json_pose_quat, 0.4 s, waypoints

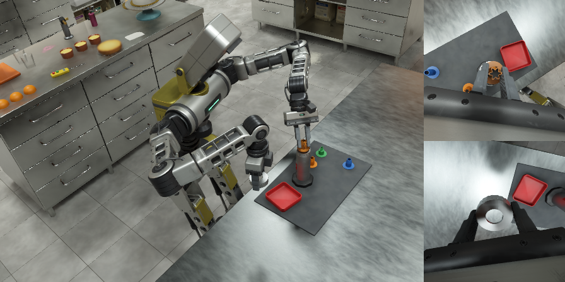R 409 -231 231, 0 0 -100, -21 98 0, 58. L 464 16 201, 29 -41 -87, -81 -58 0, 21. Base. Camera 825 -1008 1157, -45 61 -65, 85 51 -12
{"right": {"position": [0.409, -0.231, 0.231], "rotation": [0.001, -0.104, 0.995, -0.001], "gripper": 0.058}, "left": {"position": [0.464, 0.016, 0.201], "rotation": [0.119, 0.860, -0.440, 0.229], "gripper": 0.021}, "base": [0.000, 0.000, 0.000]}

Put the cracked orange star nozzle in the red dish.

{"right": {"gripper": 0.049}, "left": {"position": [0.453, -0.030, 0.211], "rotation": [0.092, 0.904, -0.340, 0.241], "gripper": 0.016}}
